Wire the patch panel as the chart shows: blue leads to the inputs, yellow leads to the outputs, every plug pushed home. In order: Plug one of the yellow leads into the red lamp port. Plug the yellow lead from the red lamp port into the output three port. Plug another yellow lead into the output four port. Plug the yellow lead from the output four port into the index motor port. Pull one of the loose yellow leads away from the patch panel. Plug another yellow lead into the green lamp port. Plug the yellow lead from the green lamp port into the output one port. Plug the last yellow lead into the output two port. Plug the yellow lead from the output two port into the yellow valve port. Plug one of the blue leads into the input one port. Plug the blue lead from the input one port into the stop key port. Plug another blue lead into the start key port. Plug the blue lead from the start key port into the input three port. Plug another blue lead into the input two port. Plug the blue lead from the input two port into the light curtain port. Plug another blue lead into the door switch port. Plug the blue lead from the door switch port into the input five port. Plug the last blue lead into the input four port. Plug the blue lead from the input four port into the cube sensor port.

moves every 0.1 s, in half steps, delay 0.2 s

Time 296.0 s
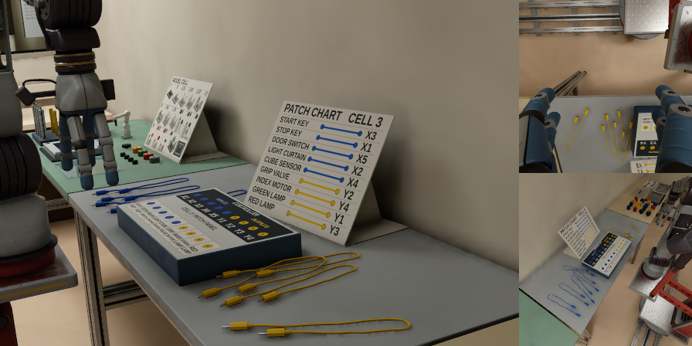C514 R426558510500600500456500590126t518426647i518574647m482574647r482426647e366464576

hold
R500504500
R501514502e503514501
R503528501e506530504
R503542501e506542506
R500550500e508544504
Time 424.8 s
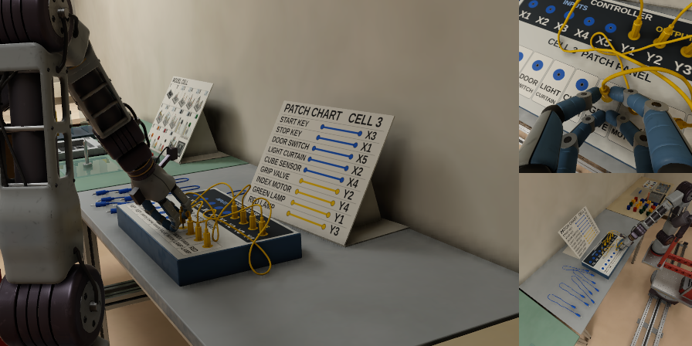C514 R443609604530584546578506437008t518488646i518512646m482505647r482494647e413500500

R502502499496502501500i500490496
R502498499490502503500t500505498i500493497m500492496r500508496
R503494501489504504500t501500500i500498499m500502498r500498498
R502490499490504503500t500497500i500502500m500508499r500492499
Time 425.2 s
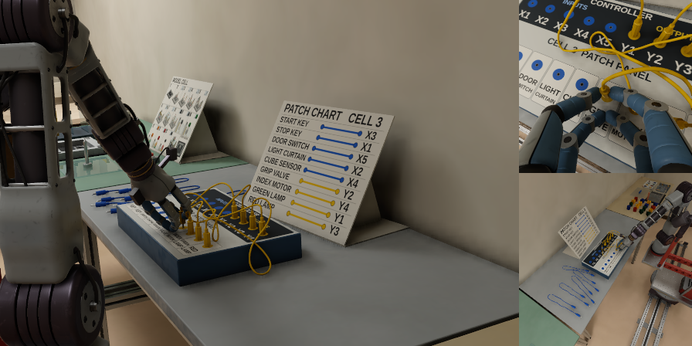C514 R443609604531584545577505437008t518488646i518512646m482505647r482494647e413500501

R502482499490504501500i500502500m500508500r500492500
R502478499490504501500t500498500i500502500
R501484502i500502500
Rt500500501i500501500
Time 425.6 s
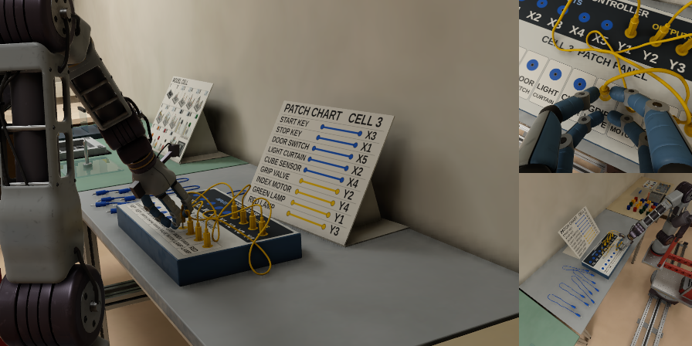C514 R443607603530588537576502434012t518486646i518514646m482511646r482488646e413500502

Rt500501500m500501500
Rt500501500
R500498500498500501500t500499500i500501500m500502500r500498500
R500488500496502506500t500498500i500502500m500503500r500497500
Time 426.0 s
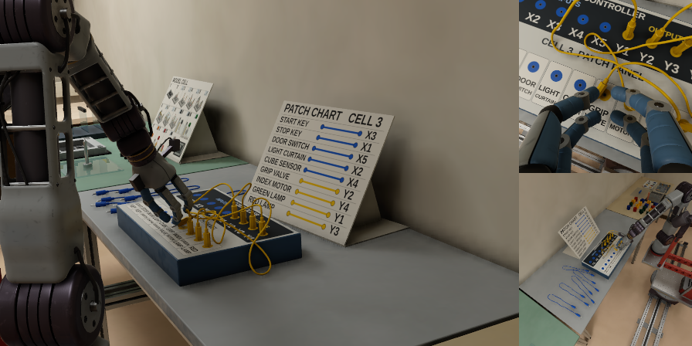C514 R443605604530589535575500434014t518485647i518515646m482514647r482486646e413500502

R500476500493506511500t500498500
R501466504489512516500
R501464504485516524500
R502464506484518528500
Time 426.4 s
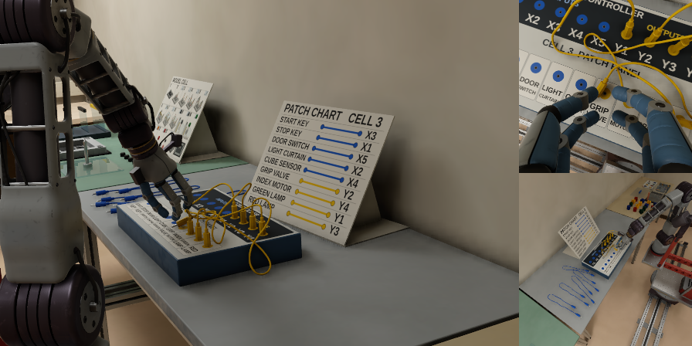C514 R443601603527591531573502432017t518484647i518517646m482517647r482483646e413500502

R504462505484518528500
R504464507482516529500
R506464506482516529500
R509466510482518529500
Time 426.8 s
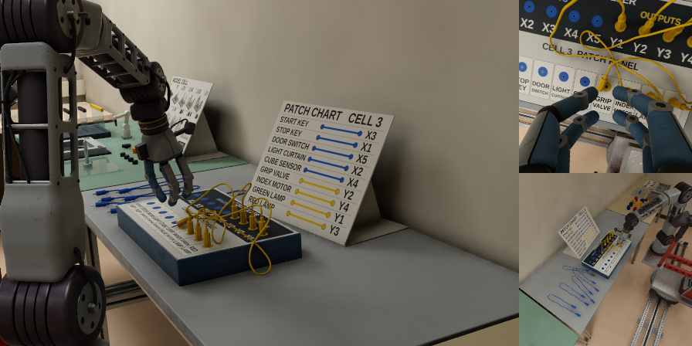C514 R443594604511598517563506423018t518483647i518517646m482517647r482483646e415500506

R512468511482518529500
R520474515482518529500
R524482515482518529500
R526496517482518529500
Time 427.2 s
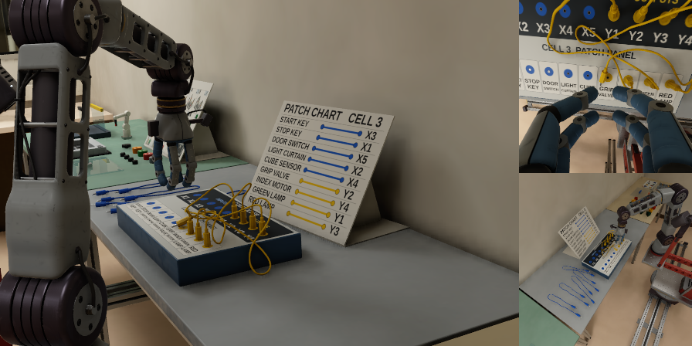C514 R445586606489599503550508414018t518483647i518517646m482517647r482483646e421503517

R525508517482516529500
R520520515482516529500
R516526511482518529500
R513528508482518529500
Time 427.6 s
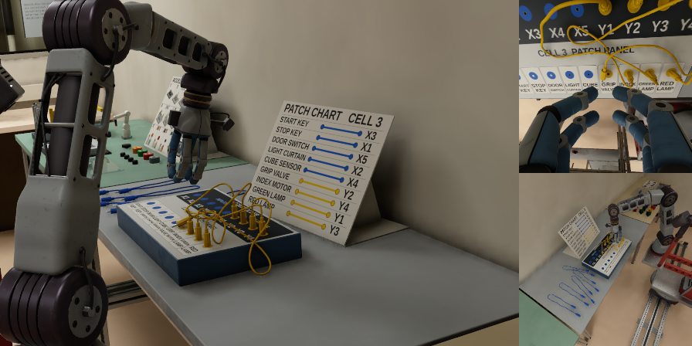C514 R449586609471596494539506408018t518483647i518517646m482517647r482483646e428507527

R511528507482518529500
R508528506482518529500
R506530506483516526500
R505536503487512519500
